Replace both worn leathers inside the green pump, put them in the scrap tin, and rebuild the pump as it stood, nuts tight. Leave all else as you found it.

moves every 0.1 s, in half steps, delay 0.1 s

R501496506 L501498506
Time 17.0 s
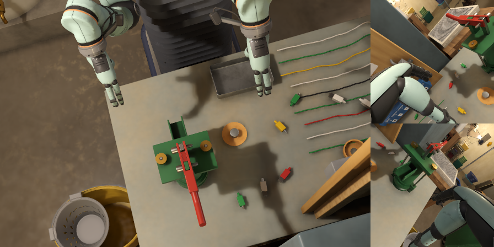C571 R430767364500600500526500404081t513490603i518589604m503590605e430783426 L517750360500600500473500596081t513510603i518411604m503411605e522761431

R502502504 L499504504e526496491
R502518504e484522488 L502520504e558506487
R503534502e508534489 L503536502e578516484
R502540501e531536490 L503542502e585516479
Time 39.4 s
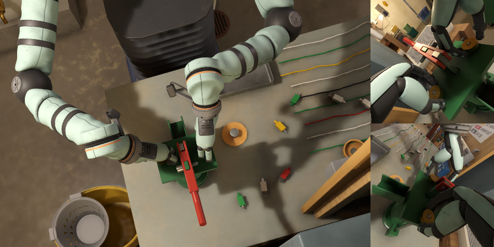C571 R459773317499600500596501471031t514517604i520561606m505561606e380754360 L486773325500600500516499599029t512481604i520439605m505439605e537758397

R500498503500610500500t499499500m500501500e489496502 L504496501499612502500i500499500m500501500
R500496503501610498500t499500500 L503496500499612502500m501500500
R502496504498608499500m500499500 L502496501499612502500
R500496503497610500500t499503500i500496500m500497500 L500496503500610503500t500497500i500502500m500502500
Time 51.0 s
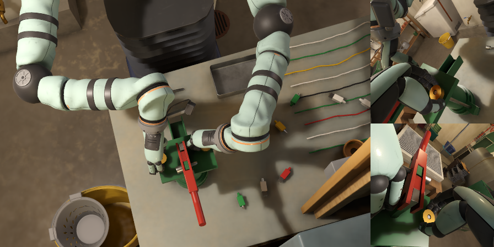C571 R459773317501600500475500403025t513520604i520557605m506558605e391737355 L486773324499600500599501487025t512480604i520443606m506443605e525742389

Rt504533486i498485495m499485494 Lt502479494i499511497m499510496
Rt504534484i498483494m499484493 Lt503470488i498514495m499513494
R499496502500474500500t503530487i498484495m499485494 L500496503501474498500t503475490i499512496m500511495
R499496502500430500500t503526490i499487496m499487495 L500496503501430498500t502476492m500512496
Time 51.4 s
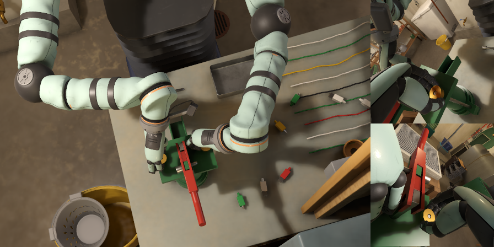C571 R459773317500600500489500401020t513524604i520556605m505556604e390738355 L486773325500600500600500502020t513477604i520445605m505445604e528743389

R500496503500402500500t502521493i499490498m500491497 L500496503500400500500t502480493i499511497m500510496
R499496502500392500500t502516495i499493498m501493498 L499496504499392502500t502484495i498509498m500509497e566540539
R499496502500388500500t501511497i499495499m501495499 L500496503499390502500t502488497i498506499m500506498
R499496502498388499500t500508498i499497499m500496499 L500496503499390502500t502491498i499504499m500505499
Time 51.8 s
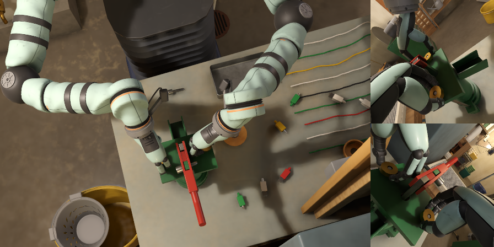C571 R459773317499600501565501424021t513523604i520556605m505556605e377745358 L486773325500600500567500574021t512478604i520445605m505444605e542751397

R500496503500388497500t500505499i499497499m500497499 L502496504499390502500t502494499i499503499m500503499
R500496503501390498500t499504499i500498499m500498499e519522501 L502498504500390500500t501495499i500502499m500503499e490488490
R500496503501390498500t499503499m500499499 L500498503500390500500t501497499m500503499
R500496503500390497500t499504499m500498499 L500496503500390500500t501498500i499502500
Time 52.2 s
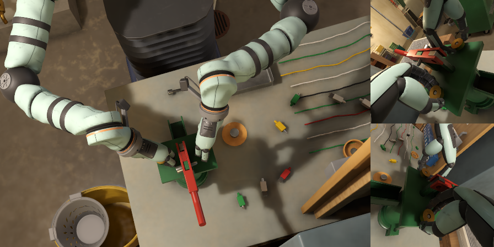C571 R459773317499600501599501486022t513522604i520557605m505557605e379749359 L486773325499600501501499600022t512478604i520444605m505443605e541747396

R500496503498390499500t500502500i499499500m500499500 L500496503500390500500t501499500i499501500m500501500
R500496503500390500500t501500500i499500500 L500496503500390497500t500499500i499500500m500501500
R502494504500440500500t500499500i500501500m500501500 L501496506500440497500t501500500i500499500m500499500
R502496504499528502500t500498500i500502500m500502500 L501496506500528497500t500501500i500498500m500498500
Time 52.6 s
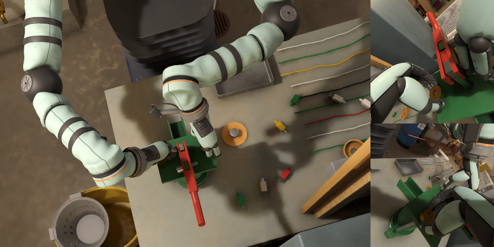C571 R459773317500600501587500548025t513521604i520558605m505557605e394744356 L486773325499600500441499581024t512479604i520443605m505442606e530742390

R501496506498590503500t499498500i500503500m500503500 L501496506501588498500t500502500i500498500m500497500
R499496504499608502500t500497500i500503500m500504500 L501496506498606499500t500503500i500497500m500497500
R500496503498610499500m500504500e436512514 L502496504498610499500t500503500i500497500m500497500
R502496501500610497500 L504496501500612500500
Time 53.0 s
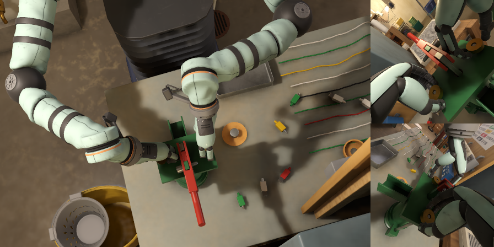C571 R459773317499600500598501481030t513518604i520561605m505561605e378748359 L486773325500600501506499600030t512482604i520440605m505439606e542748396

R502498501500610497500m500501500 L503498500499612502500i500499500
R500498503500608500500t500499500e501482496 L503496500499610502500
R500496503500608500500 L503496500499610502500
R500496503498610499500 L502496501499610502500
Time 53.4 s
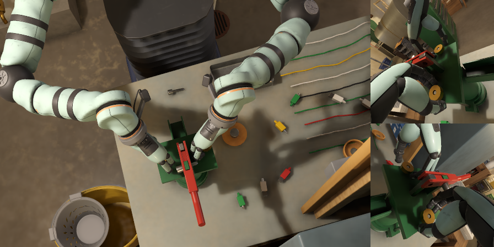C571 R459773317500600501543501410032t513517604i520561605m505562605e377744358 L487773325500600500584500554032t512482604i520439605m505438606e542750397

R500496503500610500500t500505500i500496500m500495500 L499496502499610502500t501495500i500505500m500506499
R500496503499610502500 L499496502500610500500t501487498i499506499m500507498
Ri500496500 L498496503500560500500t503470490i498515496m499514495
R499494502499472502500t500505499m500498499 L497496505501472498500t506459477i497522491m499520490
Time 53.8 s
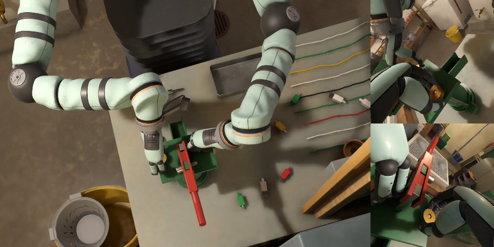C571 R459773317500600500486500401025t513520605i520558605m505558605e389737355 L487773324499600500600501499021t513477604i519442605m505443605e530743390

R499494504502410501500t501519494i499492498m500492497 L498496506500412497500t504465482i498518493m499516492
R497494505500392500500t503530488i498487496m500486494 L497496505498392499500t503471487i499516495m500514495e564536538
R496496502498388499500t503531486i498485495m499484493 L498496503500388500500t502476490i499513496m500511496
R497496500498388499500t502528488 L498496503499390502500t502480492i499511497m501509497
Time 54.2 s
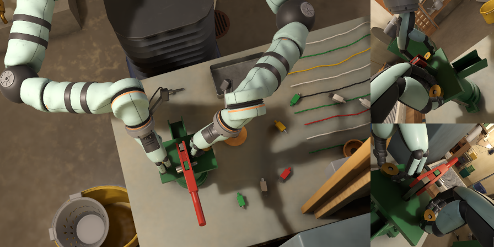C571 R459773318499600500565501424019t516525604i520555605m504557604e377744358 L487773325501600501567499574019t512475604i520443605m504444605e543749397

R497494498498388499500t500524490i499488496m500486494 L498496503499390502500t502486496i499508499m501507498
R498494499501390498500t498519493i499491497m501490496 L499496502499390502500t502490497i499505499m501505498
R498494499501390498500t496515495i499494498m501492497e543514494 L499496502500390500500t503493498i499504499m500504499e467480477
R500494500500388497500t494510497i499496499m500495499 L499496502500388500500t503495499i499503499m500503499
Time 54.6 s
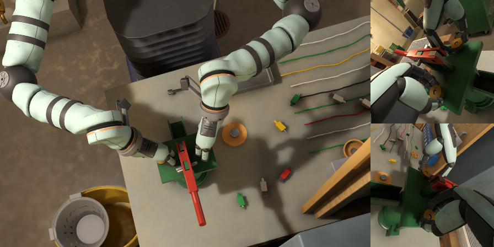C571 R459773317499600500600501496019t517524604i521555605m505557604e378748358 L486773325499600501491499600021t512476604i520443605m505443605e542746396

R500494500500388497500t497505499i499498500m500497500 L500496500498388499500t501498500i500502500m500502500
R502496501501388498500t501500500i500499500m500499500 L502496501500388497500t499500500i500501500m500501500
R504496501500438500500t501500500i500500499m500500499 L500496503500440497500t499500500i500499500m500499500
R504496501500526500500t501499500i500501500m500501499 L500496503500528497500t500501500i500498500m500498500
